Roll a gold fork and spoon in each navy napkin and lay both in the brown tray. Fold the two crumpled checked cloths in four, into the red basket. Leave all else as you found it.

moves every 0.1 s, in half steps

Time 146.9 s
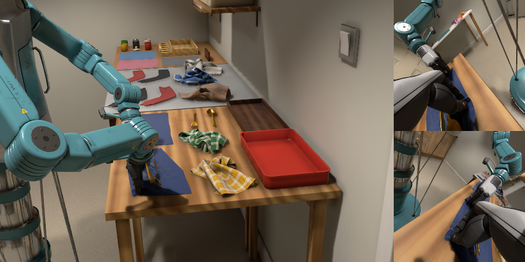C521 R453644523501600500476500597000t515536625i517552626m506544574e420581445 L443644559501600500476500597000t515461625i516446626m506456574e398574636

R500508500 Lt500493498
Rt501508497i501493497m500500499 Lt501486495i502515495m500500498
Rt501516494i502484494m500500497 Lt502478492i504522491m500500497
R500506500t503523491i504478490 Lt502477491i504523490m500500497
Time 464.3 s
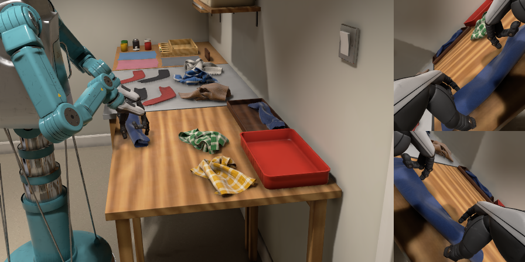C521 R438643622500600500594500533042t515507624i515586625m507543574e400602542 L428644666500600500401500486047t515496624i515411625m506456574e369596728

hold
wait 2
Rt500505500i500495500 Lt500494500i500505500
hold
Rt500505500i500495500
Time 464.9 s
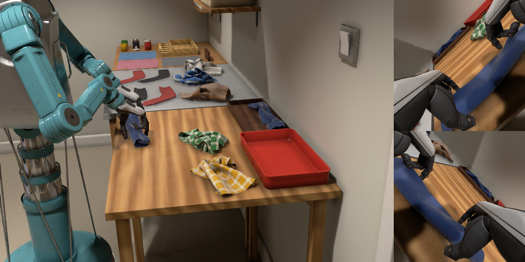C521 R438643622500600500594500533038t515510624i515583625m507543574e400602542 L428644666500600500401500486042t515492624i515414625m506456574e369596728

Rt500504500i500495500 Lt500496500i500505500
Ri500495500 Lt500496500i500505500
Rt500503500i500495500 Lt500496500i500505500
Rt500503500i500495500 Lt500497500i500505500
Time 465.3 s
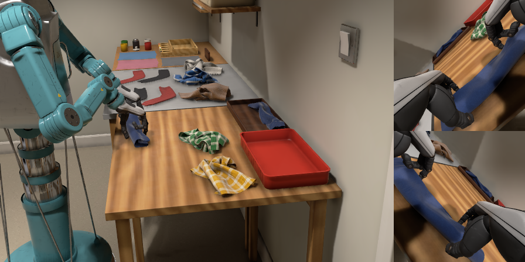C521 R438643622500600500594500533032t515514624i515578625m507543574e400602542 L428644666500600500401500486035t515488624i515419625m506456574e369596728

Rt500504500i500495500 Lt500497500i500505500
Rt500504500i500495500 Lt500497500i500505500
Rt500504500i500495500 Lt500496500i500505500
Rt500504500i500495500 Lt500496500i500505500
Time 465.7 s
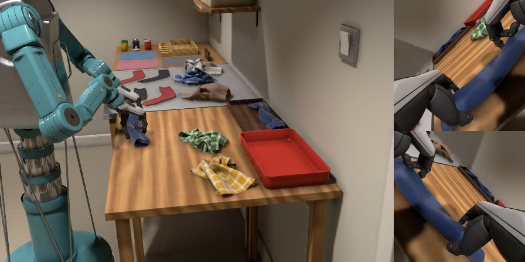C521 R438643622500600500594500533024t515518625i515572625m507543574e400602542 L428644666500600500401500486028t515484624i515425625m506456574e369596728

Rt500505500i500495500 Lt500496500i500505500
Rt500505500i500495500 Lt500496500i500505500
Rt500505500i500495500 Lt500496500i500506500
Rt500505500i500495500 Lt500495500i500506500
